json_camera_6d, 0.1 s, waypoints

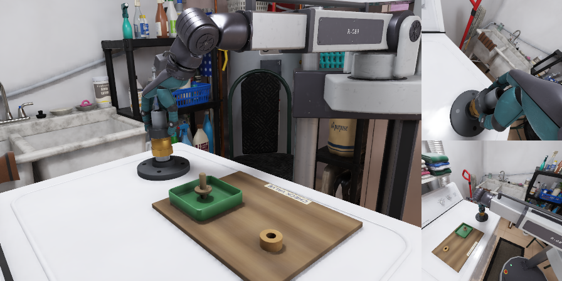R -115 -30 712, 4 96 28, -78 -15 61, 52, tips 15 13 122, 24 81 123, 6 80 122, -8 28 66, -17 31 57. Camera 287, -4 -95 -30
{"arm": {"position": [-0.115, -0.030, 0.712], "rotation": [-0.628, 0.242, -0.739, -0.777, -0.151, 0.611], "gripper": 0.052, "thumb": [0.015, 0.013, 0.122], "index": [0.024, 0.081, 0.123], "middle": [0.006, 0.080, 0.122], "ring": [-0.008, 0.028, 0.066], "little": [-0.017, 0.031, 0.057]}}

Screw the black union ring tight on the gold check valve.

{"arm": {"position": [-0.116, -0.030, 0.713], "rotation": [-0.829, 0.197, -0.524, -0.558, -0.221, 0.800], "gripper": 0.038, "thumb": [0.017, 0.031, 0.119], "index": [0.023, 0.073, 0.123], "middle": [0.006, 0.070, 0.121], "ring": [-0.008, 0.028, 0.065], "little": [-0.017, 0.031, 0.057]}}
